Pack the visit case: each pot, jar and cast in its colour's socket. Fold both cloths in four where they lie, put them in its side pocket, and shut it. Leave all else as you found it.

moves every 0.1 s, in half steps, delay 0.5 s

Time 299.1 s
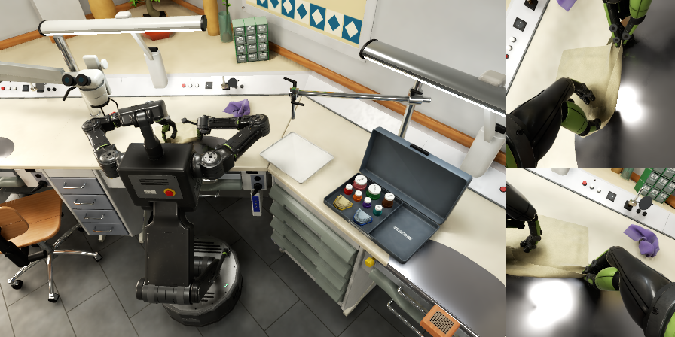C545 R407802612470595503509499600000t518549623i526554627m505538619r490543556l478542551e493747562 L366801612483595475445470422040t515481624i524426626m506426625r490460566l479461560e289752577

L490498493
L486498495
L484496494
L486496495
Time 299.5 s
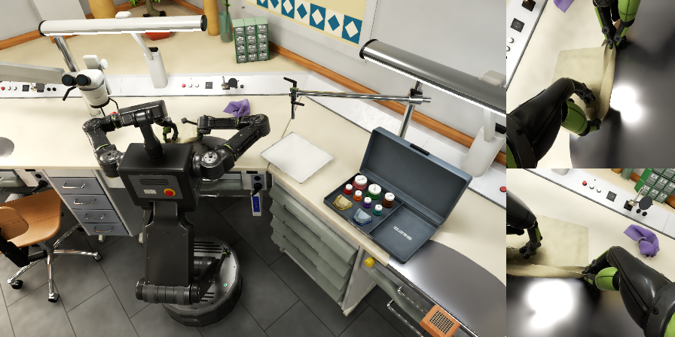C545 R407802612470595503509499600000t518549623i526554627m505538619r490543556l478542551e493747562 L367802608483595475445469422040t515481624i524426626m506426625r490460566l479461560e289753577

L489492498
L490488499
L492486500
L493486499
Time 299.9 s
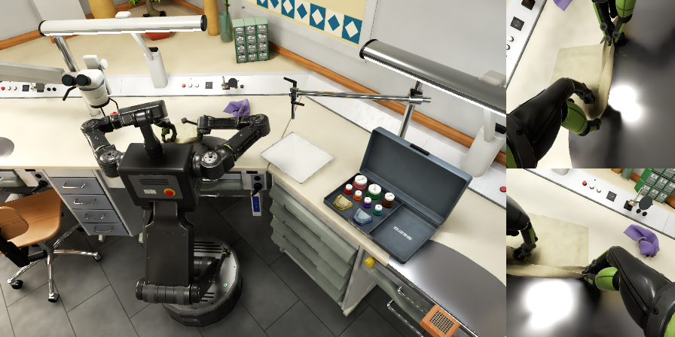C545 R407802612470595503509499600000t518549623i526554627m505538619r490543556l478542551e493747562 L365802607483595475445469422040t515481624i524426626m506426625r490460566l479461560e287753575

L493486499
L492486500
hold
hold
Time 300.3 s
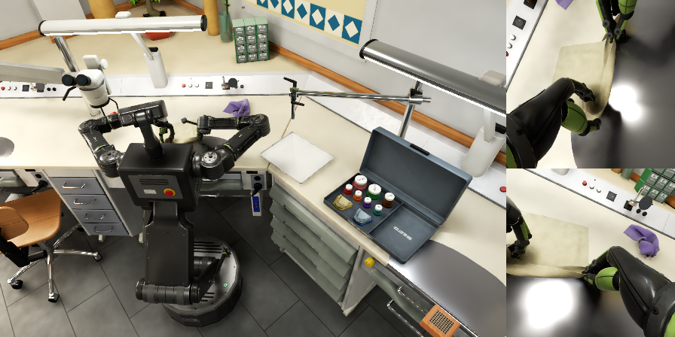C545 R407802612470595503509499600000t518549623i526554627m505538619r490543556l478542551e493747562 L362800607483595475445470422040t515481624i524426626m506426625r490460566l479461560e285752574

hold
hold
hold
Lt500499500i500501500
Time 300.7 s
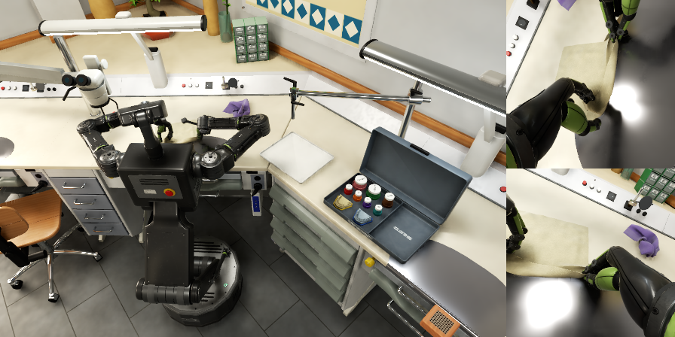C545 R407802612470595503509499600000t518549623i526554627m505538619r490543556l478542551e493747562 L361798608483595475445470422040t515481624i524426626m506426625r490460566l479461560e284751573

L499500499t501493499i500504499m500503499r500500499l500500499
L499502499t500496500i500505500m500505500l500499500
L499502499t500497500i500505500
L499502499t500498500i500504500m500504500l500500501
L499502499t500498501i500505500m500505500
L497502497t500497500i500505500m500505500
L497502497t500497500i500504500m500505500r500500501
Lt500496500
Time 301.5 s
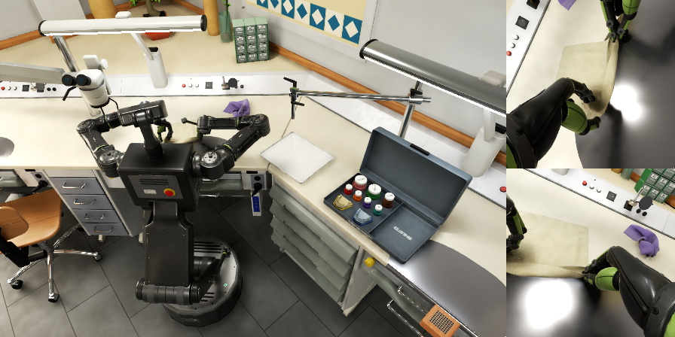C545 R407802612470595503509499600000t518549623i526554627m505538619r490543556l478542551e493747562 L361798608483595475445469422032t515476624i524430625m506429625r490460566l478461559e284751573

L500500500t500496500
L500498500t500496500i500503500m500504500
Lt500496500i500503500
Lt500497499i500502499m500501499
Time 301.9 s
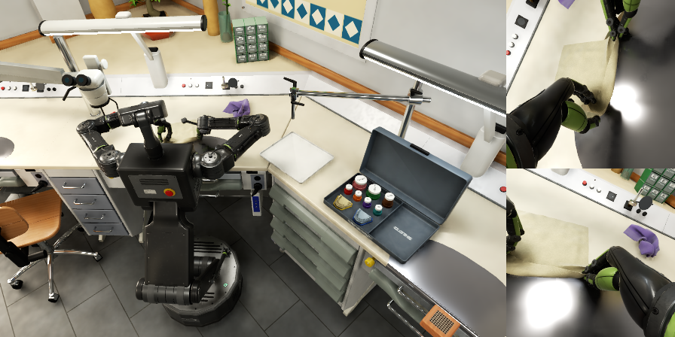C545 R407802612470595503509499600000t518549623i526554627m505538619r490543556l478542551e493747562 L360799608483595475445469422023t515474624i524436625m506435625r490460566l478461560e283752573

Lt500489497i499505498m500505498r500500498l501500498
Lt499497500i500503500m500503500r500500499l501500500
Lm500502501
Lt500504501i501497501m500498501r500500501
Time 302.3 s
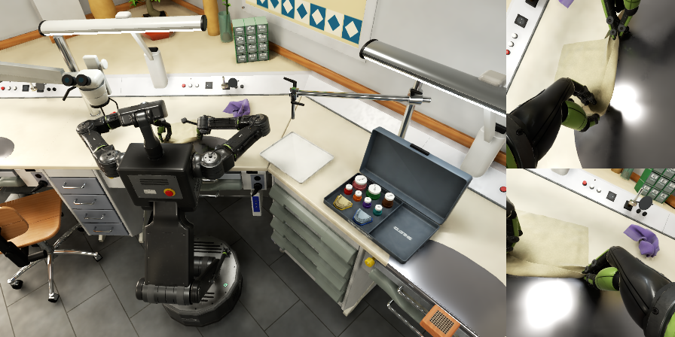C545 R407802612470595503509499600000t518549623i526554627m505538619r490543556l478542551e493747562 L360800608483595475445469422015t516469624i524439625m506439625r490460566l478461560e283752573

Lt501490497i499504499m500505498r500499499l500500499
Lt500497500i500504500m500504500r500500501l500500499
Ll500499500
Lt499501502i501503501m500503501r500500501l500500501
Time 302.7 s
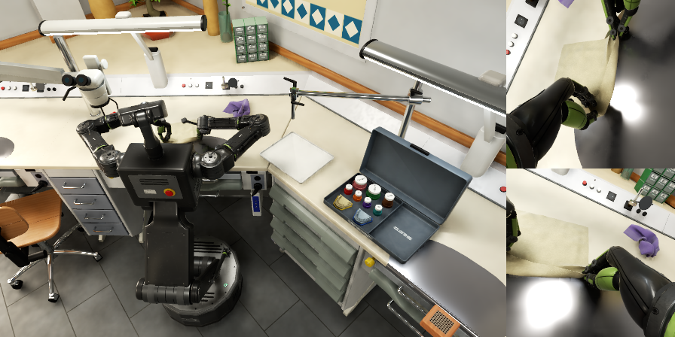C545 R407802612470595503509499600000t518549623i526554627m505538619r490543556l478542551e493747562 L360799608483595475445469422005t515463623i523443625m506443624r490460565l479461559e283752573

Lt500499501i500504500m500504500
Lt500497500i500505500m500505500
Lt500495500i500505499m500505500
Lt500494500i500504499m500506499
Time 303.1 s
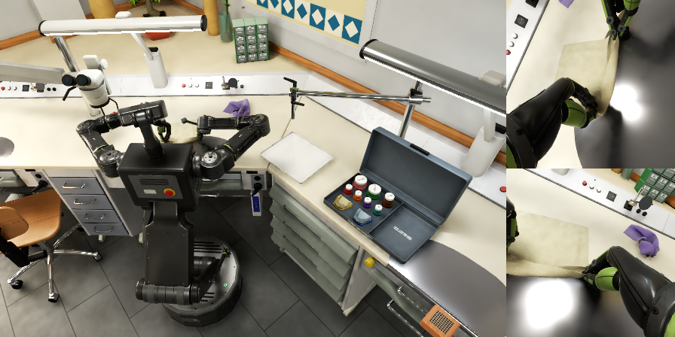C545 R407802612470595503509499600000t518549623i526554627m505538619r490543556l478542551e493747562 L360799608483595475445469422000t515460623i523446625m506446625r490460566l479461559e283752573

Lt500492499
Lt501488496i498504499m499507496r500500499l500500499
Lt502474489i496510496m498514492r500500497l500500497
Lt504462480i494516492m497521487l501500497
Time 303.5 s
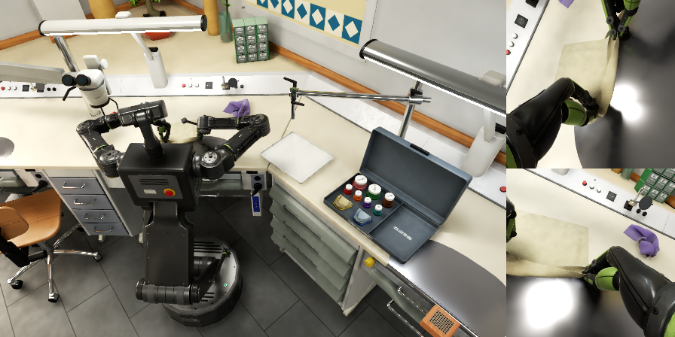C545 R407802612470595503509499600000t518549623i526554627m505538619r490543556l478542551e493747562 L360799608483595475445469422000t515461625i524451625m506449627r490460566l479461560e283752573

Lt504460479i495516492m497522487r500500497
Lr500500497l501499497
Lr500500497
Lr500500497l500500498
